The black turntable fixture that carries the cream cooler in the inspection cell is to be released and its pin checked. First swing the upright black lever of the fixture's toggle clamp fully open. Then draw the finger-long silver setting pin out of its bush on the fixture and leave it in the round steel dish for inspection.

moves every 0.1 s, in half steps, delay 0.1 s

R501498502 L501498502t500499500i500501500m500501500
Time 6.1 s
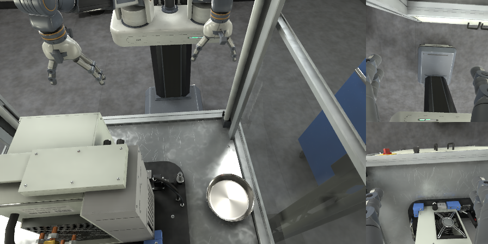C554 R419623378500600501600500508126t500425646i512574647m488574647e424571400 L529632416500600499400500492126t500575645i512426647m488426647e530581440

L486498496496498501500t500491500i500509500m500509500
L464498486490498501500t500488500i500512500m500512500
L439498473484496501500t500489500i500511500m500511500
L420500460478494503500t500492500i500511500m500511500
L416506446474492504500t500494500i500511500m500511500
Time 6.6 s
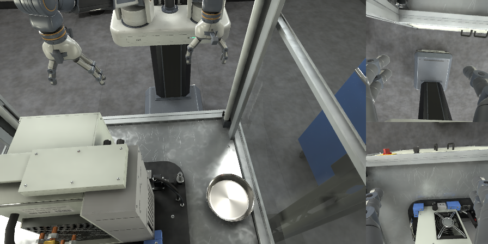C554 R419623378500600501600500508126t500425646i512574647m488574647e424571400 L520632412500600491401499490107t500562646i512439647m488439647e524581441

L422512432472492505500t500494500i500511500m500511500
L433518420472492505500t500494500i500511500m500511500
L442522413472494505500t500493500i500511500m500511500
L447524410474494504500t500492500i500504500m500504500
L451524409474492504500t500492500i500504500m500504500
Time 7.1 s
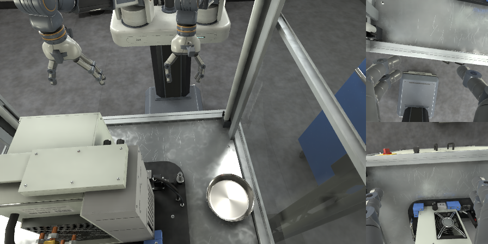C554 R419623378500600501600500508126t500425646i512574647m488574647e424571400 L501636391498595468402492485080t500553646i512456647m488456647e510586435

L451526409474492504500t500491500i500503500m500503500
L451526409471494503500t500499500i500504500m500504500
L451526409471494503500t500489499i500513499m500513499
L451526409474492504500t500498500i500501500m500501500
L452526408474492504500t500498500i500499500m500499500
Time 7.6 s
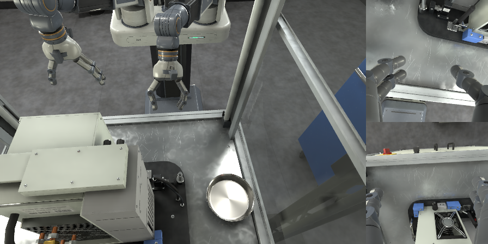C554 R419623378500600501600500508126t500425646i512574647m488574647e424571400 L487644366498585447403486481061t500541646i512464647m488464647e498596423

L450526407474494504500t500502500i500495500m500495500
L454526412474494504500i500497500m500497500
L459530416474494504500
L470534425475494501500
L482536436475494501500
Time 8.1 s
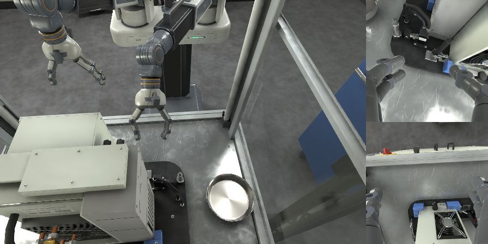C554 R419623378500600501600500508126t500425646i512574647m488574647e424571400 L474652342499571430405478479066t500542646i512460647m488460647e486608410

L490536449478494503500
L496534459482494503500
L498522473488496502500
hold
L503500501
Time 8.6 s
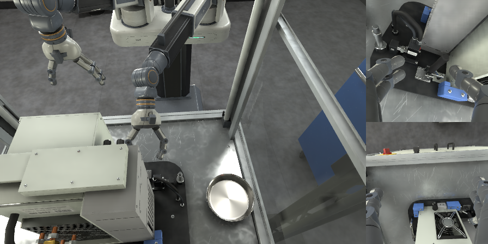C554 R419623378500600501600500508126t500425646i512574647m488574647e424571400 L471660330501560420406473478066t500542646i512459647m488459647e481622403

L503498503
hold
hold
L501496502
L503494503
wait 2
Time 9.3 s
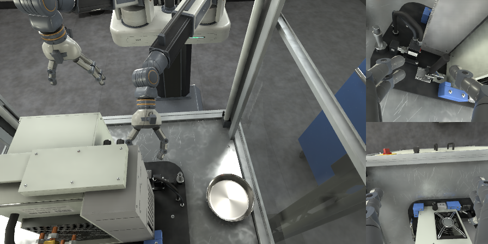C554 R419623378500600501600500508126t500425646i512574647m488574647e424571400 L472660331501560420406473478066t500542646i512459647m488459647e482622403

L501496502
hold
L500498500t500496500i500504500m500504500
L501504489t500488500i500512500m500512500
L500512479t500488500i500512500m500512500
L500516475t500488500i500512500m500512500
L504516474t500497499i500501499m500501499
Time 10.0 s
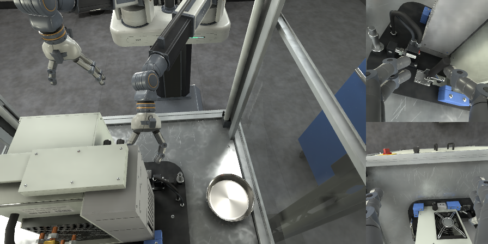C554 R419623378500600501600500508126t500425646i512574647m488574647e424571400 L471662328501560420406473479047t500533646i512470647m488470647e481623400

L512512479499500496500t500494498i500501499m500501499
L519506486500500494500t500489498i500505499m500505499
L522498497501498491500t500488498i500507499m500507499
L528496502501498489500t500487498
L535494504501498489500t500486497i500504499m500504499
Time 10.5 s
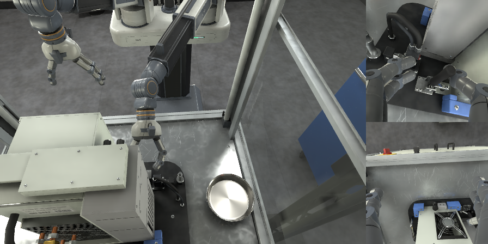C554 R419623378501600501600499507126t500425646i512574647m488574647e424571400 L472664323504560420405478479040t500533646i512476646m488476646e481626396

R503496503 L539494505501498489500t500484496i500503499m500503499
L544494505501498489500t500481496i500503499m500503499
L547494504501498489500t500478495
L552496505501498489500t500475495i500502500m500502500
L556502506501496491500t500472495i500502500m500502500
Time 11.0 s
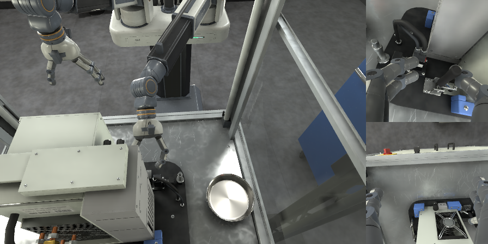C554 R418624378501600501600499508126t500425646i512574647m488574647e424571400 L475663324509559420403487480046t500544646i512480644m488480644e481625396

R507494502 L559514509502496493500t500468494i500503499m500503499
L552528513t500469494
R499498503 L517528514t500484496i500506499m500506499
L508526512t500507504i500495503m500495503
L505524509t500513506
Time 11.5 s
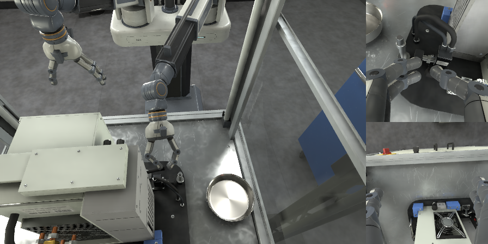C554 R419623378500600501600500508126t500425646i512574647m488574647e424571400 L485669326512560421403492479010t500512641i512485644m488485644e487629398

L506520506t500515505
R503496503 L508512504t500510503
hold
Li500499500m500499500
hold
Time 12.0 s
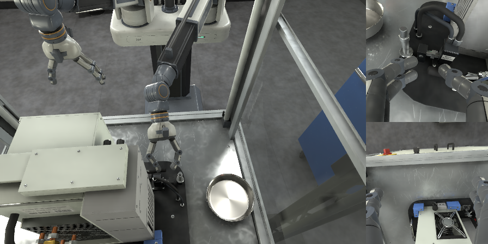C554 R419623378500600501600500507126t500425646i512574647m488574647e423571400 L486672327512559420403491479031t500526646i512478647m488478647e488633399

L500506500501502497500t500503501
L506496505498512494500
L514484506494524494500t500502501
L529482506491530492500
L541482504491532492500t500497499
L547488502489534493500t500496499
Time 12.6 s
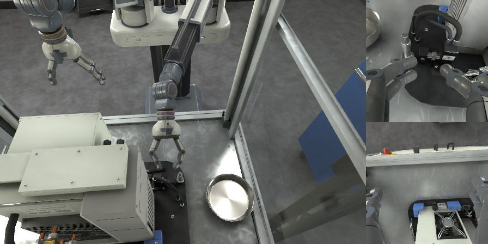C554 R419623378500600501600499508126t500425646i512574647m488574647e424571400 L489670327502556417400494493034t500528647i512478647m488478647e495633402

L544490501487532493500t500496499
R501498502 L532494496480520496500
L519498492470510499500
L509502489467504502500t500499499
L507504489466500504500
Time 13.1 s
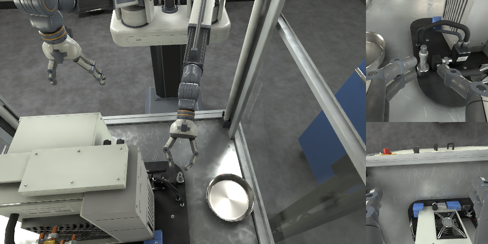C554 R419623378500600501600500508126t500425646i512574647m488574647e424571400 L498668326486542410401500515030t500524646i512478647m488478647e511638406

L503504489466500504500
L501502491468500504500
L503500495480500502500
hold
hold
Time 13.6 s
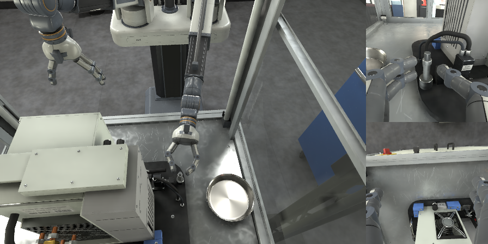C554 R419623378500600501600500508126t500425646i512574647m488574647e424571400 L499669323485516402401500515029t500523645i512478647m488478647e513652407

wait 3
L499498503
hold
L499498503
hold
hold
L500500494t500496500i500504500m500504500
L500502487i500505500m500505500
L499502484t500496500i500505500m500505500
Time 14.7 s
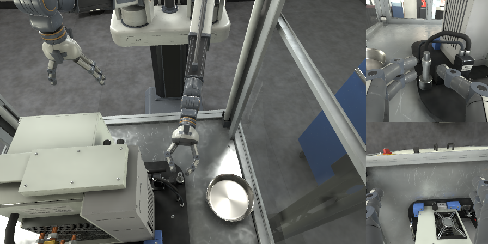C554 R419623378500600501600500508126t500425646i512574647m488574647e424571400 L498669322485516402401500515028t500523645i512478647m488478647e512652406

L500500485t500496500i500505500m500505500
L500498492t500496500i500505500m500505500
Lt500496500i500505500m500505500
Lt500496500i500505500m500505500
Lt500496500i500505500m500505500
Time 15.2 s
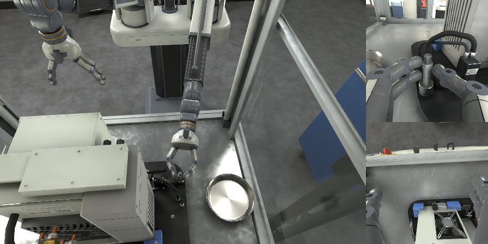C554 R419623378500600501600500508126t500425646i512574647m488574647e424571400 L498670319485516402401500515013t500516645i512486647m488486647e512653403

Lt500501500i500501500m500506500
Lt500498499i500502499m500502499
Lt500495498i500505498m500504498
Lt500491497i500507497m500505497
Lm500506497
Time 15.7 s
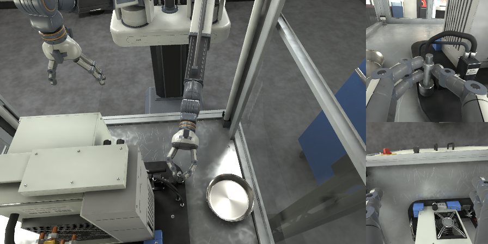C554 R419623378500600501600500508126t500425646i512574647m488574647e424571400 L498670319485516402401500515010t500515645i512488647m488489647e512653403

Lt500491496i500507497m500507497
Lt500492497
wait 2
L501488502
L501476502
L501470502
L503468501
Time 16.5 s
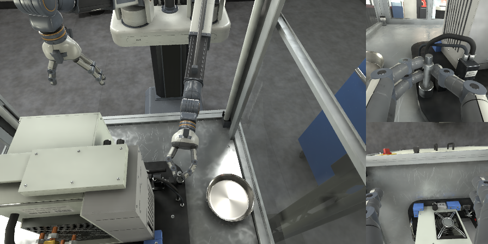C554 R419623378500600501600500508126t500425646i512574647m488574647e424571400 L498668319485516402401500515008t500514645i512489647m488489647e512651403

L512466498506498500500
L526466496515496500500
L541476491522494497500
L550488486529492497500
L556494485530492497500
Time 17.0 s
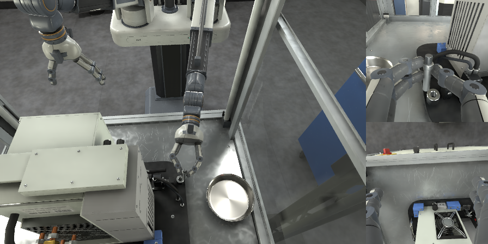C554 R419623378500600501600500508126t500425646i512574647m488574647e424571400 L503661318488525404401500513008t500514645i512489647m488489646e515641401

L558494484530492497500
L560494483529488499500
L560494483527484500500
L560494483525480500500
L562494483521476502500
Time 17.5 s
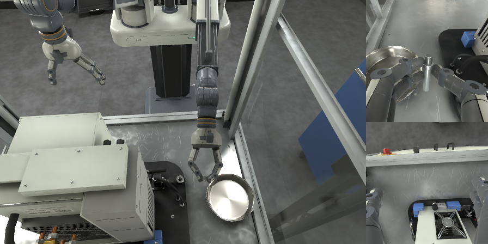C554 R419623378500600501600500508126t500425646i512574647m488574647e424571400 L519661313497551414400500503008t500514645i512489646m488489646e523628391

L560502483521474502500
L552510486519476500500
L532522490515480500500
L514530498509488501500
L503522501504494501500
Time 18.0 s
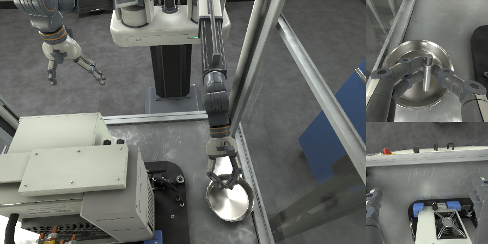C554 R419623378500600501600500508126t500425646i512574647m488574647e424571400 L533664308514565426402500482008t500514645i512489646m488489646e526623379

hold
L499496503
hold
hold
hold
L502508499t500493497i500505498m500505498
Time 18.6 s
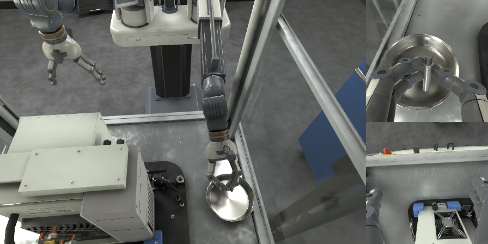C554 R419623378500600501600500508126t500425646i512574647m488574647e424571400 L533668308515567427402500479008t500514645i512489646m488489646e526625378

L504520499497500499500t500494498i500504499
L503524497t500495498m500504499
L503520495t500496499i500504499
L503516491498500501500m500503499
L505512488
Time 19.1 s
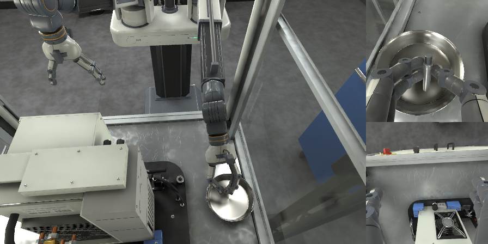C554 R419623378500600501600500508126t500425646i512574647m488574647e424571400 L533673307516566427402500479009t500514645i512488647m488489647e526630377

L505514488i500504499
L503510489t500496498
L502506493m500502499
Lt500497499i500504498
hold
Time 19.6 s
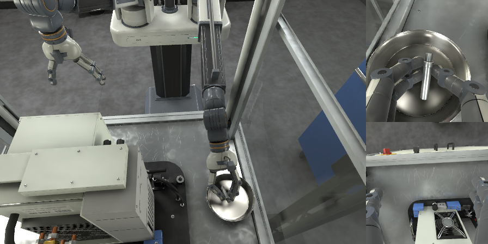C554 R419623378500600501600500508126t500425646i512574647m488574647e424571400 L534676304516566426402500479008t500513645i512488647m488490646e527633374

hold
L499494503t500498499i500502499m500501500
L499492503t500500499i500500501m500499500
L501492502t500501500i500498500m500498500
L501488502t500503500i500497500m500497500
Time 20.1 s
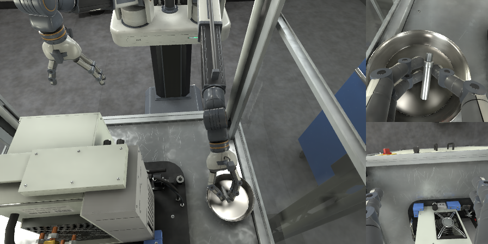C554 R419623378500600501600500508126t500425646i512574647m488574647e424571400 L534676304516566426402500479009t500514645i512487647m488489646e527633374

L501472502t500504500i500496500m500496500
L499454503t500508500i500491500m500491500
L497436505t500515500i500484499m500484500
L493426511t500518500i500481499m500480500
L484420524t500513500
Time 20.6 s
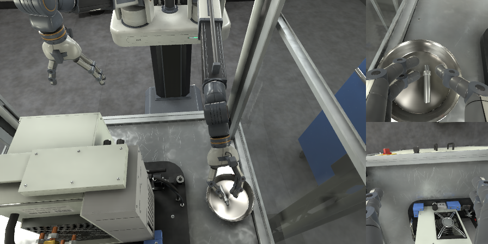C554 R419623378500600501600500508126t500425646i512574647m488574647e424571400 L534667304516566426402500479027t500523645i512478647m488480646e526626375

L476422537i500493500
L471426542
L471434541
L477450532
L484464524
